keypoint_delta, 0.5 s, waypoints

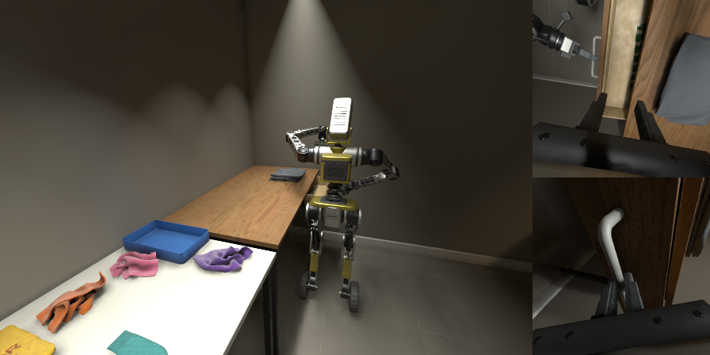R 570 698 1818, -65 46 60, -46 -87 17, 12. L 463 379 1880, 0 100 0, -91 0 41, 44. Base. Camera 1430, -1 29 96, 100 3 0

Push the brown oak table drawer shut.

R413499531491486502502506497 L499500500501500500501500500 B500500500
